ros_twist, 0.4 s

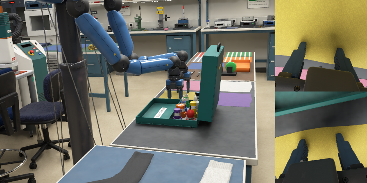R 471 113 13, 0 0 -100, -100 2 0, 55. L 478 309 13, 0 1 -100, -100 3 0, 56. Base. Camera 875 -1623 586, -33 90 -28, 94 33 -6

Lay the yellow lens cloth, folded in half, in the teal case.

right_twist: {linear: {x: 0.000, y: 0.000, z: 0.000}, angular: {x: 0.00, y: 0.00, z: 0.00}}
right_gripper: {position: 0.052}
left_twist: {linear: {x: -0.001, y: 0.000, z: 0.000}, angular: {x: 0.00, y: 0.00, z: 0.00}}
left_gripper: {position: 0.054}
cmd_vel: {linear: {x: 0.000, y: 0.000}, angular: {z: 0.000}}
